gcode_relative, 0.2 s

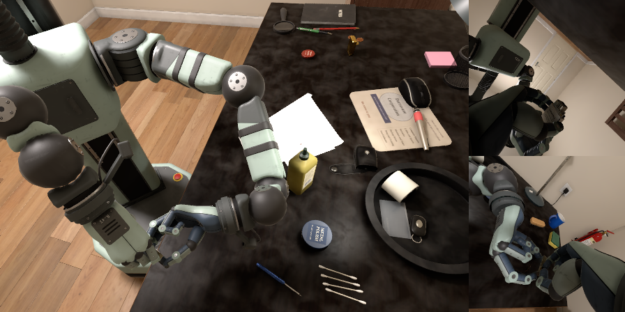R 521 87 160, 0 0 -100, 96 27 0, 0, tips 14 32 90, 16 45 92, 6 37 55, -9 35 49. L 524 100 140, 39 -92 1, 92 39 0, 31, tips 13 -17 104, 20 -61 105, 5 -61 105, -9 -36 47. Camera 739 178 603, -56 22 -80, 47 88 -9

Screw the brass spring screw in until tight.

T1 G91 G1 X-0.3 Y0.8 Z0.6 A0.2 B0.2 C-8.3 S0.0
T1 M100 (thumb) -0.3 -8.0 4.0
T1 M100 (index) -0.4 7.9 4.9
T1 M100 (middle) 0.0 0.0 1.9
T1 M100 (ring) 0.0 -0.7 1.7
T2 G91 G1 X-0.2 Y0.6 Z-0.1 A0.0 B0.0 C0.0 S15.9
